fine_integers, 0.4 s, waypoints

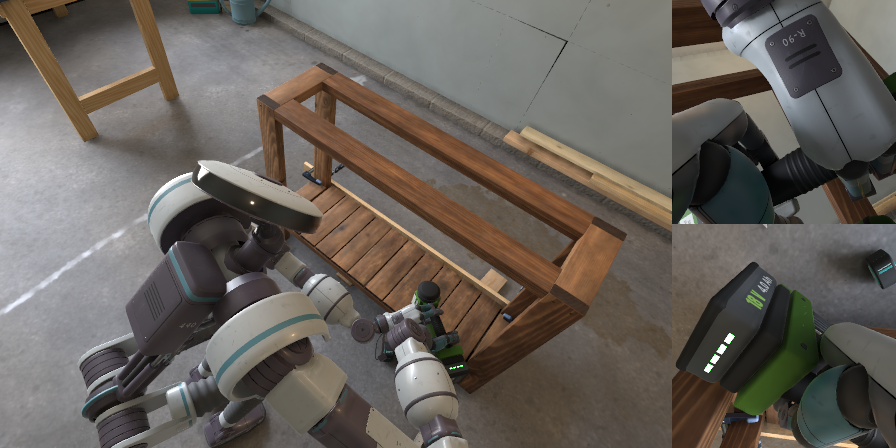R 743 -326 372, 96 -25 -9, -7 10 -99, 0, tips 21 68 147, 30 78 154, 6 71 153. L 735 -228 349, 88 -27 -40, -39 8 -92, 22, tips 21 -29 153, 22 -90 155, 9 -54 92. Base. Camera 109 -450 1585, 36 47 -80, 84 -54 6
74310,-32558,37155,-10614,15031,-12859,0,2136,6810,14727,2986,7846,15370,623,7131,15282,73456,-22811,34937,-13406,17459,-11742,2214,2145,-2942,15342,2210,-8989,15498,862,-5402,9187,0,0,0

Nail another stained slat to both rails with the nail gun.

74233,-32475,37342,-10735,15053,-12870,0,2437,8085,14109,2908,6072,14816,640,6727,15073,73581,-22686,34925,-13406,17500,-11783,0,2390,-5956,14493,2710,-5689,14498,869,-5386,8427,-3,4,3
